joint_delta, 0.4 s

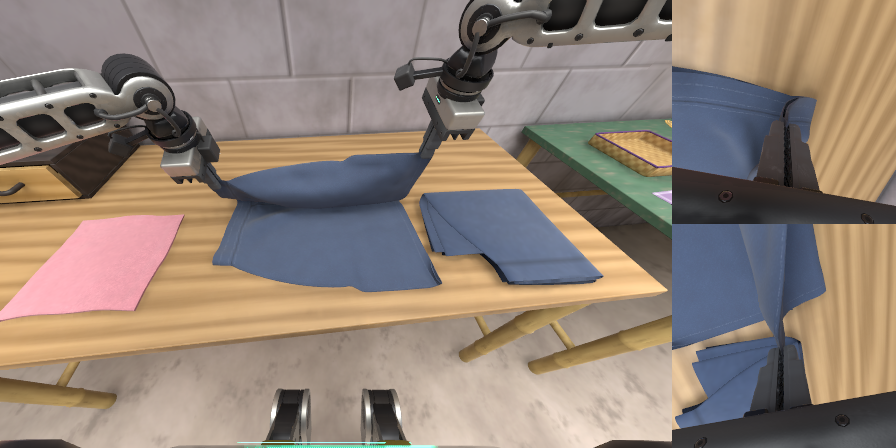R joints 123 35 -121 92 -73 69 133, 528 -181 991, 24 3 -97, 96 10 24, 3. L joints 92 55 -89 102 -102 81 -36, 510 263 926, 29 3 -96, 95 10 30, 3. Torso joints 354. Base. Head 0 48. Camera 119 0 1226, 67 0 -74, 0 -100 0

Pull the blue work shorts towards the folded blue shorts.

R518557469643426453594503 L479540489586440471556502 B500500500
